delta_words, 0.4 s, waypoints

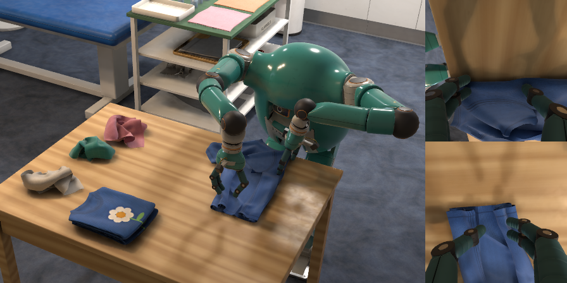R 76 1129 1450, -3 100 -7, -89 0 45, 33, tips 0 -26 145, 12 24 147, -12 25 147. L 279 1177 1672, -17 98 12, -45 3 -89, 84, tips 0 51 146, 12 -50 147, -12 -49 147. Base. Camera 1978, 1 55 84, 100 -2 0

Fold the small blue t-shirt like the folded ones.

R left 32 up 32 away 150 tipaway 4 tipright 1 open 1t500500500i500500500m500500500 L down 3 tipaway 1 close 1t500499500i500500500m500500500
